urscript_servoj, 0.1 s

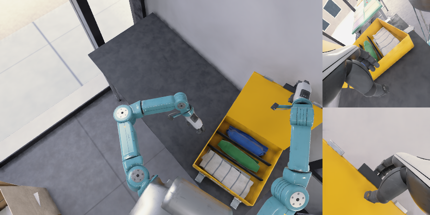R joints 116 7 -67 41 53 -64 29, 755 -98 456, 41 4 -91, 91 8 41, 44, tips 15 17 124, 21 77 125, 4 76 126. L joints 89 57 -77 103 112 -69 -48, 464 195 164, 1 0 -100, 0 100 0, 50, tips 15 -14 124, 21 -79 125, 4 -79 125. Torso joints 265. Base. Camera 92 76 1339, 29 26 -92, 60 -80 -4
servoj([2.0211, 0.1159, -1.1616, 0.7085, 0.9219, -1.1209, 0.5073]) # right
rq_move(138) # right
set_thumb([0.015, 0.017, 0.124]) # right
set_index([0.021, 0.077, 0.125]) # right
set_middle([0.004, 0.076, 0.126]) # right
servoj([1.5484, 0.9933, -1.3436, 1.8060, 1.9508, -1.2064, -0.8400]) # left
rq_move(122) # left
set_thumb([0.015, -0.014, 0.124]) # left
set_index([0.021, -0.079, 0.125]) # left
set_middle([0.004, -0.079, 0.125]) # left
set_torso([0.265])
set_base([0.000, 0.000, 0.0000])

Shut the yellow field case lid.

servoj([2.0170, 0.1253, -1.1626, 0.7302, 0.9187, -1.1273, 0.5179]) # right
rq_move(166) # right
set_thumb([0.015, 0.023, 0.124]) # right
set_index([0.021, 0.072, 0.125]) # right
set_middle([0.004, 0.070, 0.126]) # right
rq_move(124) # left
set_thumb([0.015, -0.015, 0.124]) # left
